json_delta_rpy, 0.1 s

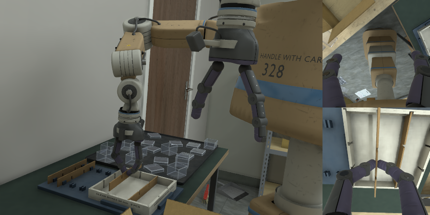R 324 -341 74, -3 -2 -100, -55 84 0, 0, tips 0 -7 145, 0 7 146. L 345 39 314, 0 0 -100, 0 -100 0, 126, tips 0 75 146, 0 -74 147. Base. Camera 704 392 422, -54 -82 -19, -84 53 8

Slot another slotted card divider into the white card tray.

{"right": {"position": {"x": -0.2, "y": -0.1, "z": -1.3}, "rotation": {"roll": -0.1, "pitch": 0.3, "yaw": 0.0}}}
